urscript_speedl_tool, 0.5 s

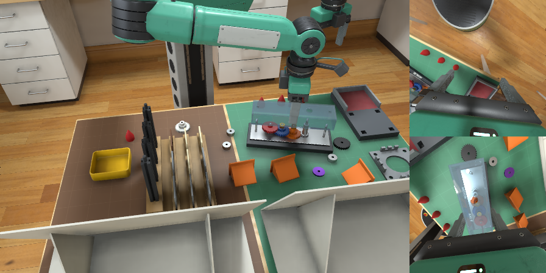R 205 568 695, 0 100 0, -17 0 -99, 57. L 339 520 945, 0 100 0, 90 0 43, 110. Camera 673, -3 68 73, 100 5 0

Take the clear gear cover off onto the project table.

speedl(in_tool([0.011, -0.091, -0.036, 0.00, 0.00, 0.00]), a=5) # right
rq_move(145) # right
speedl(in_tool([0.000, 0.000, 0.000, 0.00, 0.00, 0.00]), a=5) # left
rq_move(0) # left
